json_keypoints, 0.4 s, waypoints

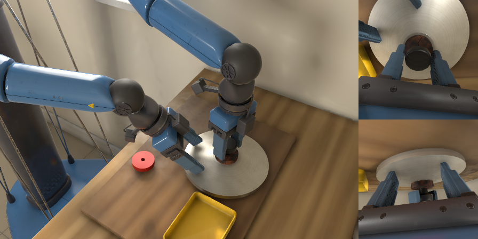R 520 27 43, 57 31 -76, -48 88 0, 76. L 584 62 68, 0 -1 -100, 33 94 0, 47. Base. Camera 726 -430 627, -35 64 -69, 88 48 0
{"right": {"points": [452.0, -10.2, 133.9, 543.5, -14.9, 42.7, 497.2, 69.2, 42.6]}, "left": {"points": [583.5, 62.3, 188.4, 594.8, 93.3, 68.2, 572.9, 30.1, 68.5]}, "base": [0.0, 0.0, 0.000]}

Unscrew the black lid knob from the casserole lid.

{"right": {"points": [452.8, -9.9, 127.6, 543.4, -15.0, 35.5, 497.1, 69.1, 35.4]}, "left": {"points": [584.8, 62.1, 187.1, 616.3, 73.4, 67.1, 553.2, 51.0, 67.1]}, "base": [0.2, 0.1, 0.000]}
